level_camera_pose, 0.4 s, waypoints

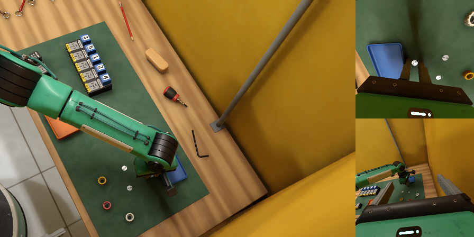R -58 723 32, 78 32 54, 55 9 -83, 110. L 112 1051 298, 0 100 0, -97 0 -23, 19. Camera 1063, 16 90 41, 98 -18 0
R486681258578532554555509417110 L528763325500600500403500477019

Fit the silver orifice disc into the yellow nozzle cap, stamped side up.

L528763325500600500403500477012
